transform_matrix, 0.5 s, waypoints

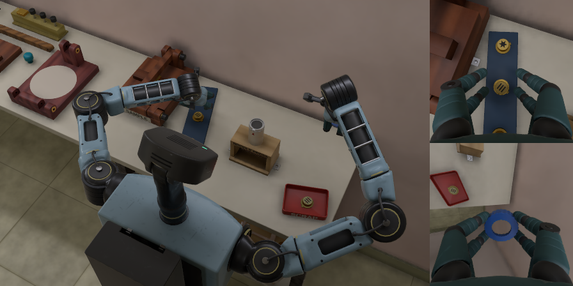R 524 -239 350, 46 -1 -89, 88 9 46, 36, tips 18 -26 131, 19 26 131, -19 28 131, -19 -28 131. L 599 254 86, 47 16 -87, 32 -95 0, 45, tips 19 31 131, 19 -30 131, -19 -30 131, -19 30 131. Base. Camera -400 -366 1399, 53 29 -80, 47 -88 -1
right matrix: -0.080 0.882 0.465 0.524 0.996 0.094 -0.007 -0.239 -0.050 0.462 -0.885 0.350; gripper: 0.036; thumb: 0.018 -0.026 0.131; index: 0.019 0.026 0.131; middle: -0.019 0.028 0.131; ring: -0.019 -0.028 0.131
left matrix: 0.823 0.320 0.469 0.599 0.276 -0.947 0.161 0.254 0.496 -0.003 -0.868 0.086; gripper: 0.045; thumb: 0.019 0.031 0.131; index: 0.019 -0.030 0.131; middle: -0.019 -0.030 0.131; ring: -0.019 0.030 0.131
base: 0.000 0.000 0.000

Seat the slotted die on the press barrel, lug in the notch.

right matrix: -0.080 0.882 0.465 0.524 0.996 0.094 -0.007 -0.239 -0.049 0.462 -0.885 0.350; gripper: 0.021; thumb: 0.018 -0.015 0.128; index: 0.022 0.007 0.125; middle: -0.016 0.007 0.125; ring: -0.016 -0.007 0.124
left matrix: 0.823 0.321 0.469 0.599 0.277 -0.947 0.161 0.255 0.496 -0.003 -0.868 0.044; ring: -0.019 0.031 0.131
